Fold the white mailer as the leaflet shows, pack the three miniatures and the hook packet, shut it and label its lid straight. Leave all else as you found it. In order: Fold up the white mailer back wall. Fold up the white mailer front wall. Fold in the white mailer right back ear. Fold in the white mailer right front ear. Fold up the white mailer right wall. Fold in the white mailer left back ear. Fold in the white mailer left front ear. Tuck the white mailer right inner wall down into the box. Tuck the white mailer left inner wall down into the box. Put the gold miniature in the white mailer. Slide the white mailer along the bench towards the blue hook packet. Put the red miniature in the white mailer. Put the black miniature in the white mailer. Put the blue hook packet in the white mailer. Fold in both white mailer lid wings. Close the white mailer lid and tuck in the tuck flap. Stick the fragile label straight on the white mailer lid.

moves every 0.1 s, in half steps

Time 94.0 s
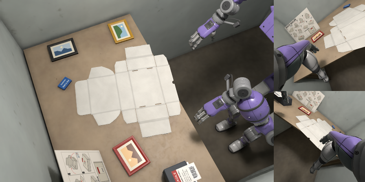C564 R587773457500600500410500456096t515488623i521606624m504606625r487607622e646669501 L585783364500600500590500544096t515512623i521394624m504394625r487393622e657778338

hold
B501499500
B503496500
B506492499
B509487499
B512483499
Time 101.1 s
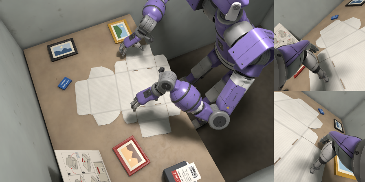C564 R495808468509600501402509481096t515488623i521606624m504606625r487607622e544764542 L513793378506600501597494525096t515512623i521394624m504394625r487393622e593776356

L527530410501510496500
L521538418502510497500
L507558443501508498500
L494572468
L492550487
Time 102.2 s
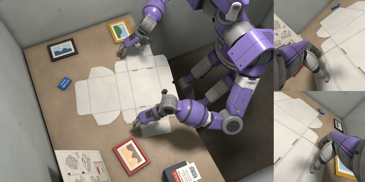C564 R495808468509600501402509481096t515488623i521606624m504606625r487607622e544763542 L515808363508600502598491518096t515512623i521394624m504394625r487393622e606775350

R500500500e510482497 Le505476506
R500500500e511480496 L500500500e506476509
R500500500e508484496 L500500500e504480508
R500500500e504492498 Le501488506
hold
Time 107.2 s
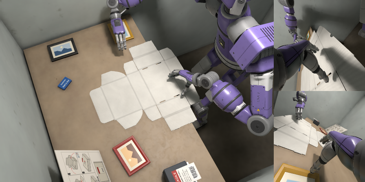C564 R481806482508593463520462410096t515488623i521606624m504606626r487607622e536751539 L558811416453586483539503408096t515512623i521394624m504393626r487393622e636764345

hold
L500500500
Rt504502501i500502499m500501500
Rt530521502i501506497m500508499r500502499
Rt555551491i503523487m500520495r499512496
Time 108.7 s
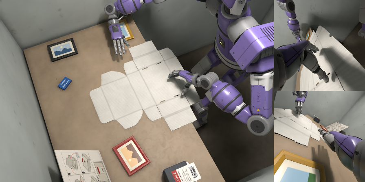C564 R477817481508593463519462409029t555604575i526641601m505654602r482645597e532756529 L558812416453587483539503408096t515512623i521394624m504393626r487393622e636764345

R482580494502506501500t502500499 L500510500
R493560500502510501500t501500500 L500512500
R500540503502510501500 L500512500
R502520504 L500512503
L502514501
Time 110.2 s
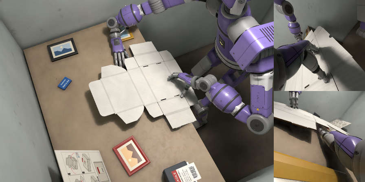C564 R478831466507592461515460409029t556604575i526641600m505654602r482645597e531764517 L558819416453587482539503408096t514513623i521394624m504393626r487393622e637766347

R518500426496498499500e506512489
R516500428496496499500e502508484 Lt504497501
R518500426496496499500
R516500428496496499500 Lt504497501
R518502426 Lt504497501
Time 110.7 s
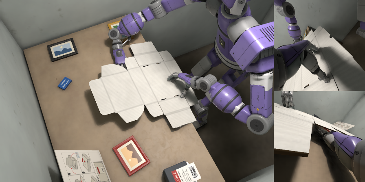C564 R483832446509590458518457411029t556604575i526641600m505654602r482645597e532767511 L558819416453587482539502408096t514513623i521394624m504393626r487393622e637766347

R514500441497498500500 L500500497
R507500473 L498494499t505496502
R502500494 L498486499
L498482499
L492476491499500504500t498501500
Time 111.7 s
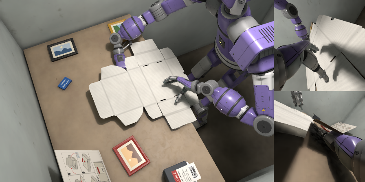C564 R485832440509590457518456412029t556604575i526641600m505654602r482645597e532769508 L549810405434571475538503408096t516512623i522394624m504393626r487393622e641761344

L483514460485502534500
L491526478491500518500
L498530493
L498524499
L500520500
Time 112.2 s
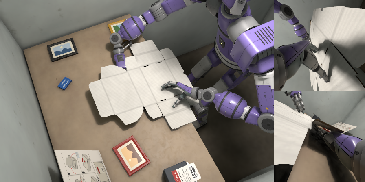C564 R485832440509590457518456412029t556604575i526641600m505654602r482645597e532769508 L546815399423557472537503407096t515512623i519394624m504393626r487393622e648764348

L498522499
L500522497
R498498499 L500518497t501500500i503501500
Rm499500500 L500514497497498498500t502500500i504501501
Lt503500500i506501501
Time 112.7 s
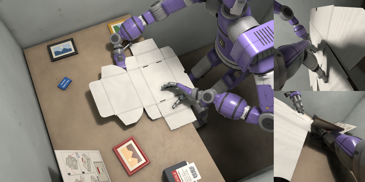C564 R485832440509590457518456412029t556604575i526641600m504654602r482645597e532769508 L546817399422557473536505407096t513512623i515393623m503393626r487393622e649765350

Rm499499501 Lt504500500i507502501
Li508502501
R487484490500496500500 Lt505500500
R468464476502494501500 Li509502502
R466442475504494501500m501500500 Lt505502500
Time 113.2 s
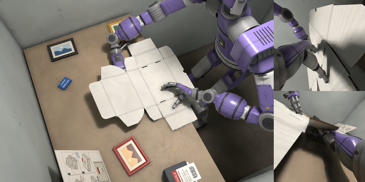C564 R481827437510590458521457412028t556604575i526641601m504653603r482645597e529767505 L546817399422556472537505407096t515513622i515395624m503393626r487393622e649765350

R482428487m501501499 Lt503503499i511501501
R502422501i501503496e498480553 Lt502504499i512501501
R518424509t499502498i501503495e507482568 Lt502503499i513501501
R534430515t500502497e515484574 Lt504502499i513502501
R547442520i500503496 Li511504501
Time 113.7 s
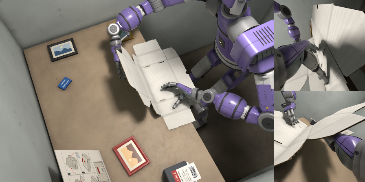C564 R483809438510591460522459412028t553604575i527641600m505654602r482645597e529761518 L546817400422557473536505407096t514516621i522392623m504393626r487393622e649765350

R557454525t499501497i500500499 Lt505501499i509507502
R566472529t500501498 Li507509503
R571494532t504499498i500500499 Lt505501500i506510503
R569514531t507498499i500504495 L501512496t504500500i505512503
R560538527t506498500 Li505513504
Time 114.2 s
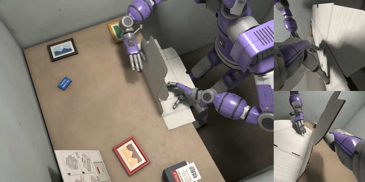C564 R503805447510591460521458412026t553606572i526639602m505654602r482645597e539758536 L546817400422557473536505407096t517517620i524393623m504393626r487393622e649765350

R546556519t504498501 Li504514504
R526562512e520516503 Lt502499500i503515504
R508560503t503498502e510520487 Lt499499500i503516504
R495554496e503524475 Lt501499500
R490554493e500526470 Lt499498501i503515504
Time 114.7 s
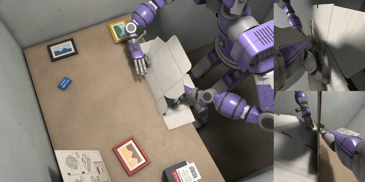C564 R507820448511591459522458412027t554605573i526640601m505654602r482645597e544763535 L546817400422557473536505407096t516517620i523395624m504393626r487393622e649765350

R492538494t504498502i501503496 Lt503498501i503514503
R497518498t505497502 Lt502497501
Rt506497502 Lt501496502
Lt503496502i503512503
Lt502496502i503513503
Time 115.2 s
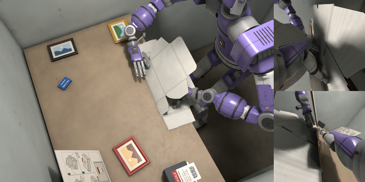C564 R506823448511591459521458412028t556604574i527640601m505654602r482645597e544766532 L546817400422557473536505407096t515515621i522396625m504393626r487393622e649765350

Rt505497501 Lt503496502i503512503
Lt503496502
Lt503495502
Rt504498501 Lt506495502
Lt503495501
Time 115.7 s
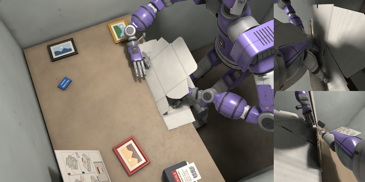C564 R506823448511591459521458412029t556603575i527640601m505654602r482645597e544766533 L546817400423557472537505407096t515514622i521396625m504393626r487393622e649765350

Lt503495501
hold
Rt503498501
Lt503496501
Rt503499500 Li503512503
Lt504498501
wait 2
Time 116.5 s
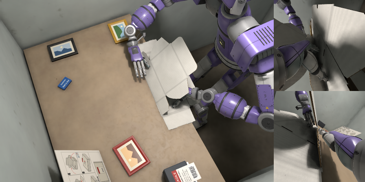C564 R506824448511591459521458412028t556604574i527640601m505654602r482645597e544766533 L546817400422557472536505407096t515510623i521397625m504393626r487393622e649765350

hold
Lt504498500
Rt503499500
hold
Lt504497501
Rt504498500
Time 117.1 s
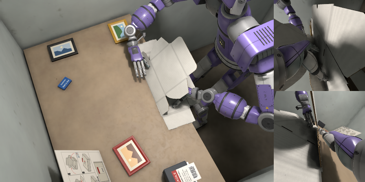C564 R506823448511591459522458412028t556604574i527641601m505654602r482645597e544766533 L546817400422557472536504407096t515510623i521397625m504393626r487393622e649765350

hold
Rt503498501 Lt504498500
hold
Rt502499501
Lt504498501
hold
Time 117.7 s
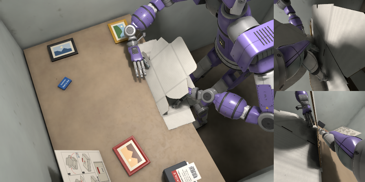C564 R506823448511591459522458412028t556604575i527641601m505654602r482645597e544766533 L546817400422557472536504407096t515510623i521397625m504393626r487393622e649765350

Rt503499500
hold
Rt504498500 Lt504498500
hold
Rt503498500
Rt503499500
Rt504498500
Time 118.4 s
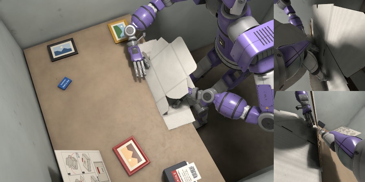C564 R506823448511591459522458412029t555604574i527641601m505654602r482645597e544766533 L546817400422557472536504407096t515509623i521397625m504393626r487393622e649765350

hold
Rt502499500
Rt501500500
Rt502500500
Rt503499500
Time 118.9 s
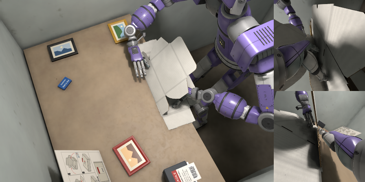C564 R506823448511591459522458412028t555604574i527641600m505654602r482645597e544766533 L546817400422557472536504407096t515509622i521397625m504393626r487393622e649765350

hold
hold
Rt503499500
Rt502499500
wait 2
Rt504498500
hold
Rt502499501
Rt506498501
hold
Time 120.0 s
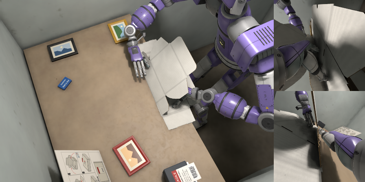C564 R506823448511591459522458412029t555604574i527641600m505654602r482645597e544766533 L546817400422557472536504407096t515509622i521397625m504393626r487393622e649765350

Rt502499500
Rt500499500
hold
Rt502499500
Rt505498500
Rt501500501
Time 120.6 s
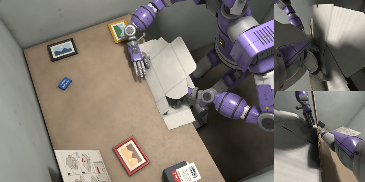C564 R506823448511591459522458412029t555604574i527641600m505654602r482645597e544766533 L546817400422557472536504407096t515509622i521397625m504393626r487393622e649765350

Rt504498500
Rt502499500
Rt500500501
Rt502499501
Rt498500501i500500499
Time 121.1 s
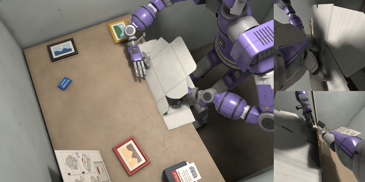C564 R506823448511591459522458412028t555604574i527641600m505654602r482645597e544766533 L546817400422557472536504407096t515509622i521397625m504393626r487393622e649765350

Rt496500501
Rt495501501i500500499
Ri500504495
Rt499501500
hold
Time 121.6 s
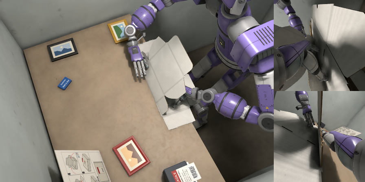C564 R506823448511591459522458412026t548606575i526640602m505654602r482645597e544766533 L546817400422557472536504407096t515509622i521397625m504393626r487393622e649765350

hold
Rt502499500
Rt503499500
Rt506498500
hold
hold
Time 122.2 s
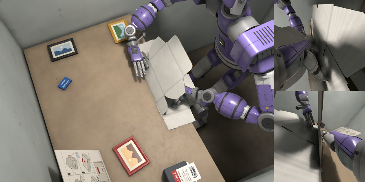C564 R506823448511591459522458412026t548606574i526640601m505654602r482645597e544766533 L546817400422557472536504407096t515509622i521397625m504393626r487393622e649765350

hold
hold
hold
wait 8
R492488507499508502500
R482476511499514502500
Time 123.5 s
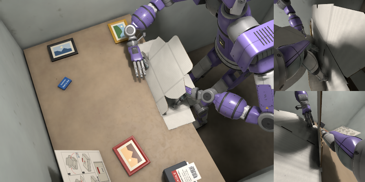C564 R505823448510591459520458411027t550605574i526640601m505654602r482645597e545765534 L546817400422557472536504407096t515509622i521397625m504393626r487393622e649765350

R469476505500510500500
R460482490500504500500
R454490481
R454496481
R453502483t499500500
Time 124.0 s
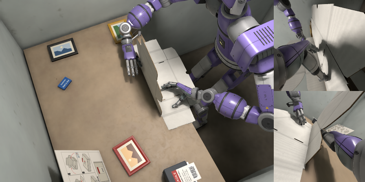C564 R496818447507591458515458411027t553605574i526640601m505654602r482645597e540765529 L546817400422557472536504407096t515509622i521398625m504393626r487393622e649765350

R453506490t502500500
R457508528500504500500 L500508490497490498500
R463504570500508500500t503499500e499484522 L500502487497484498500e508508513
R465502591502510501500 L500492490498486496500
R465504591502510501500 L496480495499494494500
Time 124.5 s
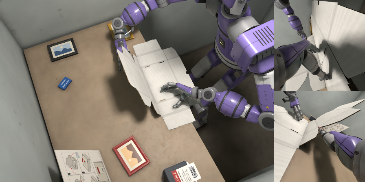C564 R483819458505591458511458410028t555604574i526640601m505654602r482645597e537763528 L546816398425557467543504410093t518508623i523405627m504393626r487393622e650766351

R467504588500510500500 L489476504505500486500t499502501
R469502589500510500500 L483478512512500474500t497503501i498491498
R483502587500508500500 L478484516516500462500t497503500i497487497
R507502578 L476488519521502456500t498502500i498489497
R541500565e535478556 L474488521523504455500i499495498
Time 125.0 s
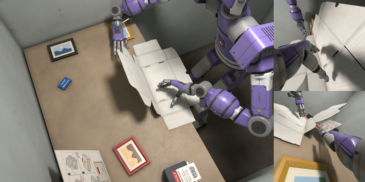C564 R479820481502590457505457410028t556604574i526640601m505654602r482645597e539760534 L542812402443578474544502410096t515511623i522396625m504393626r487393622e632761342

R569496554501498498500 L473490520523502455500
R584494548501494498500 L473490520523502455500t500501500
R587494547500494500500 L474490518522502457500i500496499
R584496545500494500500 L486494512513502475500
R578496543498494499500e539452549 L494496505506500492500
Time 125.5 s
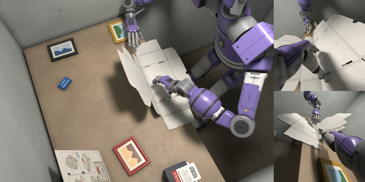C564 R498819494503591458507458409028t556604574i526640601m505654602r482645597e554750553 L537810407474596490543503410096t515512623i521397625m504393626r487393622e612757340

R548496526498496499500e520468527
L500500500
R502502501
hold
B499500500
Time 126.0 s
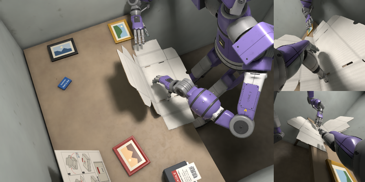C564 R506818499504591458509458410028t556604574i526640601m505654602r482645597e557746557 L537810407475597492543503410096t515512623i521395625m504393626r487393622e612758340

B490500500
B475501501
Ri501503496 B462501501
B454500501
B457500501
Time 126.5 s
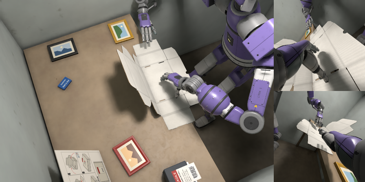C564 R517818503505591458510458410028t556604574i526640601m505654602r482645597e570746562 L548810411475597492543503410096t515512623i521395625m504393626r487393622e626758346

Ri500503496 B470500501
B487500501
hold
hold
hold
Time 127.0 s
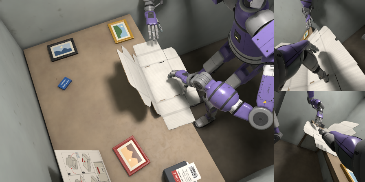C564 R527818507505591458510458410029t556604574i526641601m505654602r482645597e577746565 L558810416475597492544503410096t515512623i521395625m504393626r487393622e634758349

hold
hold
hold
hold
R537522507500498500500 L462502487500504500500
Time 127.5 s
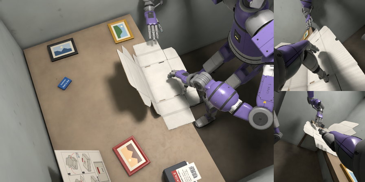C564 R527818507505591458510458410029t556604574i526641601m505654602r482645597e577746565 L558810416475597492544503410096t515512623i521395625m504393626r487393622e634758349

R572542516500496500500 L427506474500508500500
R586552519500494500500 L413508470500510500500
R584552518500494500500e536504509 L420510473500510500500
R580554512500494500500 L449516482
R572560506 L479522492
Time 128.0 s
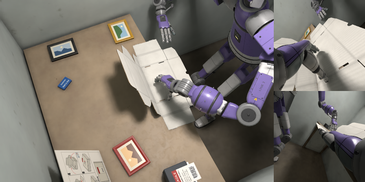C564 R549832511506591458514458411029t556604574i526641601m505654602r482645597e587747568 L539813409475597494537503407096t515512623i521395625m504393626r487393622e620756352

R554570485500498500500 L497524498
R534574461 L500520500
R526554435 L500518500
R529526417e506528482 L500516500
R535510409e503516490 L501512498
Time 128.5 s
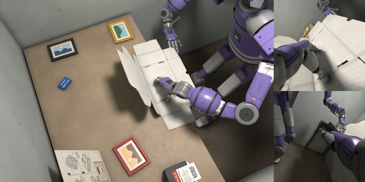C564 R559847501507591458515458411029t556604574i526641601m505654602r482645597e593760561 L538817409475597493537503407096t515513623i521395625m504393626r487393622e620758354

R535502406
R533500405 Lt501498501
R533500405
R533500405 L500510497500502500500t501497501i500498499
R531500411e492526474
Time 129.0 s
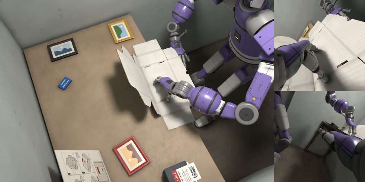C564 R569848472507591459515458411029t556604574i526641601m505654602r482645597e594767556 L538817409475596492537502407096t515513623i521395624m504393626r487393622e619758354

R518498449 Lt501497501i501498499
R505498484
Li501497499
hold
Lt501495502
Li501497499
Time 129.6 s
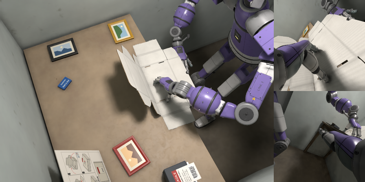C564 R572848465507591458515458411029t556604574i526641601m505654602r482645597e593768554 L538817409475596492537502407096t515513623i521394624m504393626r487393622e619758354

L501510498
R498502499
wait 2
Lt501495502
Li501500500
R500484500
